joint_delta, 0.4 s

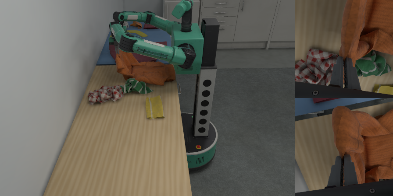R joints 95 51 -78 102 97 -105 -38, 572 -282 1053, -1 1 -100, -100 1 1, 3. L joints 111 11 -99 86 -70 86 -17, 572 -47 1051, 1 -1 -100, -100 0 -1, 4. Torso joints 576. Base. Camera 271 1819 1896, 4 -82 -57, -100 -2 -3

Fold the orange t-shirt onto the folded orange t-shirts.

R469458486421455531453498 L460481482421471489439498 B500500500
